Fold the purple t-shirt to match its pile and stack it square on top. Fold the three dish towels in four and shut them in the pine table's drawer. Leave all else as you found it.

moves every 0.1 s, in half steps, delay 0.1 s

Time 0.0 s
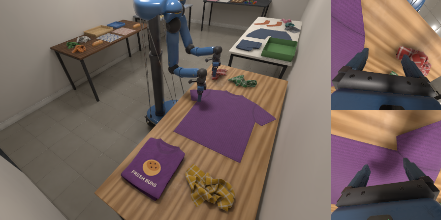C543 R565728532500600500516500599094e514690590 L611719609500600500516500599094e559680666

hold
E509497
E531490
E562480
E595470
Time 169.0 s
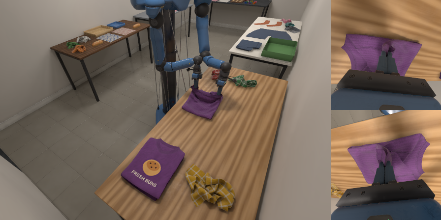C543 R561718554500598480553517583006e486680585 L604717526491599486447483417005e585673610

hold
hold
hold
hold
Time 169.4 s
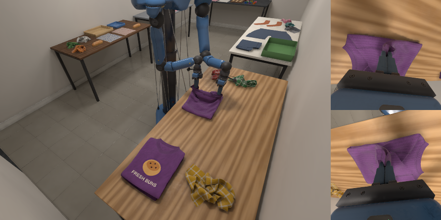C543 R561717555500598480553517583006e486680586 L604717527491599486447483417005e585673611

hold
R505506508497500501500 L505506508497500501500
R508514514496500502500 L508514514495500504500
R509522520494500506500 L509522520492500505500
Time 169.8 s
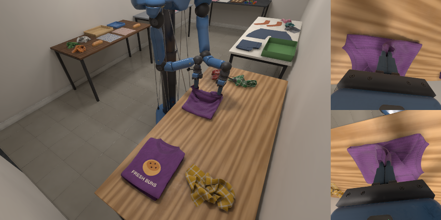C543 R562719555499598479553519582006e487680586 L605718528490598485447482417005e585673613

R511526524492502505500 L512528522492500505500
R511530524491502504500 L514532523491502506500
R510532522491500506500 L512532522490502505500
R511532521491500506500 L511532521490500505500
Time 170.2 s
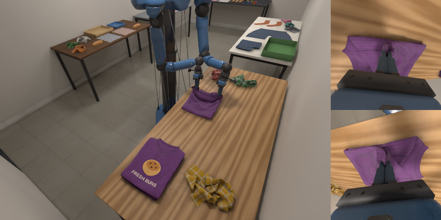C543 R564725560495596473553526581006e489679586 L607725533486597479448474419005e585676620

R512532519492502505500 L512532519490500505500
R508534517492502505500 L510534518492500505500
R507536516492500505500 L508536517492500505500
R508534514492500505500 L508538514490500505500
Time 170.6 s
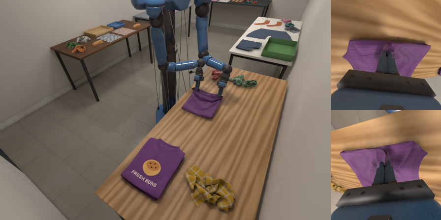C543 R566733564490594466553534578006e492679586 L610733537482594472449467421005e584677625

R505526510493500503500 L506536513491500506500
L505520508495500504500
R502502501500500500500
L500500500
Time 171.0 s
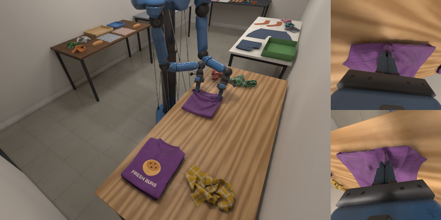C543 R567737566489592463552537577006e494679587 L611739539479592467450461423005e584678627

hold
hold
hold
hold
hold
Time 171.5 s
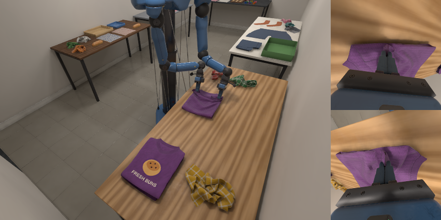C543 R567737566489592463552537577006e494679587 L611739539479592467450461423005e584678627

hold
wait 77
R501502503504500498505 L502502504504500498510
R503504507509500496519 L505502508509500494521
R508504514514500492500 L508500514514500490500
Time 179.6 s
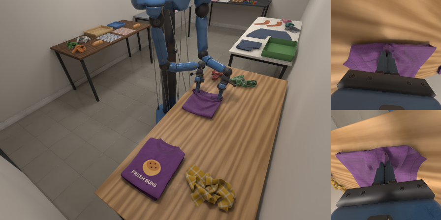C543 R567738566489593464552536577006e494679587 L611739539479593469450462422005e584678627

R512500522516500489529 L512498519516500489530
R514494523517498487500 L515494521518498490500
R513488520518498490507 L514488523518498490531
R509476515516500489500 L510476518516496489500
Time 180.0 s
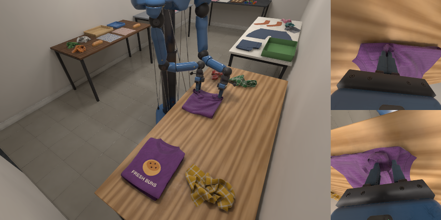C543 R570738570497597475554523581035e492679586 L614738543487597480448476418005e584677626

R506466509514500490500 L506468513515494491533
R502466504510498492500 L501466506511492493500
R499470497507498493503 L499468502508490491516
R495472490506500494500 L498470496505490492500
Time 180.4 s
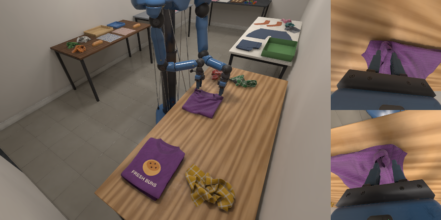C543 R571731573504599486554510583035e489679586 L615732546494599490450489414037e584677624

R493472484506500494500 L495472492505490492500
R490474478506500494500 L493472489505488492500
R488478474503500495500 L490474486505490492500
R489484476503500495500 L491480487504492493500
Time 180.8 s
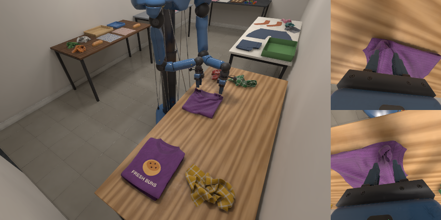C543 R570725569509599491554503584038e487680586 L614726545502600494457496410038e583676622

R492488483 L495486490502494497503
R496492491501500498500 L496492495501498498500
L498498499
hold
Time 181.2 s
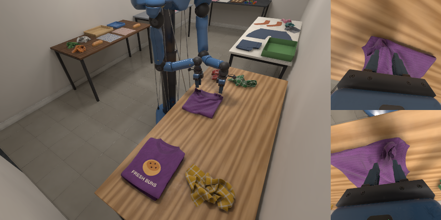C543 R568722565512599493554500584038e485680586 L613722542506600497461499408038e583676619

hold
hold
R500500500
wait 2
B500499501
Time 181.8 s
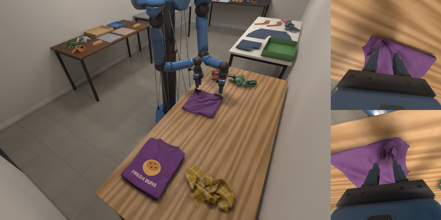C543 R568722565512599492554500584038e485680586 L613723542506600497461499408041e583676619

B500495506
B500488512
B500481517
B500475523
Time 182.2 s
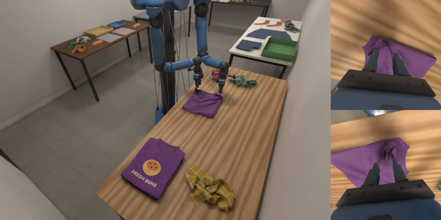C543 R567722565511599493552500586038e482680583 L612723543506600497464499407041e580676619

B501470529
B501465534
B501460538
B501456542
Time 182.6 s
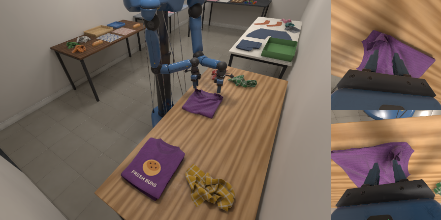C543 R561722562512599494544500590038e477680574 L608722544506600497472499404041e571676617

B502452546
B503448550
B503445553
B503443555
